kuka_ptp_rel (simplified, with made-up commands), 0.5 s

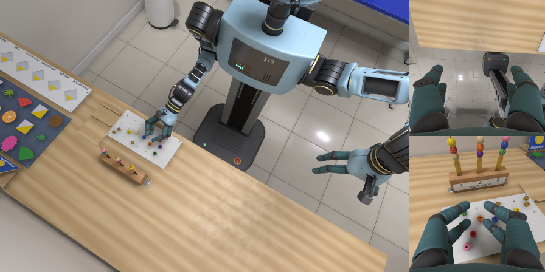R joints -30 -2 -6 137 -23 -54 111, 433 -249 78, 80 -20 -56, -25 -97 0, 22, tips 19 -19 131, 19 19 131, -19 19 131, -19 -19 131. L joints 164 52 -137 89 128 -110 115, 403 342 456, 0 0 -100, 0 -100 0, 112, tips 19 66 131, 19 -66 131, -19 -66 131, -19 66 131. Torso joints 708. Base. Camera 716 68 1078, -36 -12 -93, -47 88 6

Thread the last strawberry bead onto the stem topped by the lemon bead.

R: PTP_REL {A1 -1.85, A2 -1.18, A3 -0.01, A4 -3.37, A5 -2.28, A6 5.53, A7 2.00}
R: GRIP(21.7)
